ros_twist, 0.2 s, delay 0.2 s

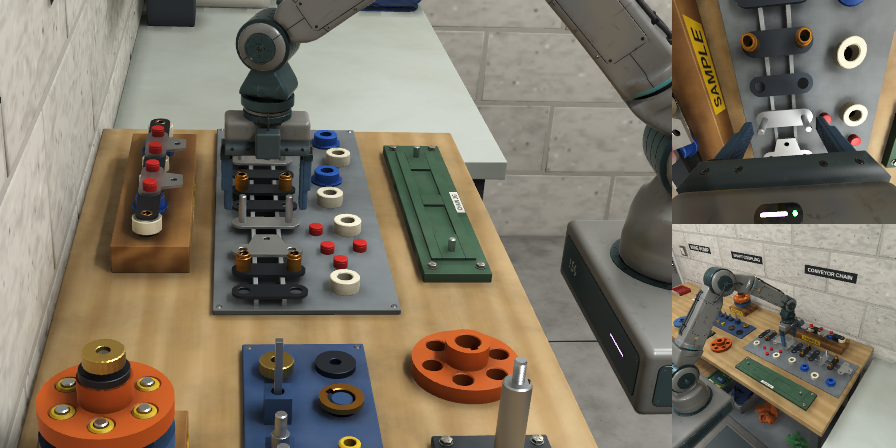R 596 -120 47, 0 0 -100, -100 -1 0, 90. Base. Camera 643 1259 698, -9 -89 -44, -100 8 5

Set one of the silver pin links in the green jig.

twist: {linear: {x: 0.000, y: 0.000, z: 0.000}, angular: {x: 0.00, y: 0.00, z: 0.00}}
gripper: {position: 0.090}
cmd_vel: {linear: {x: 0.000, y: 0.000}, angular: {z: 0.00}}
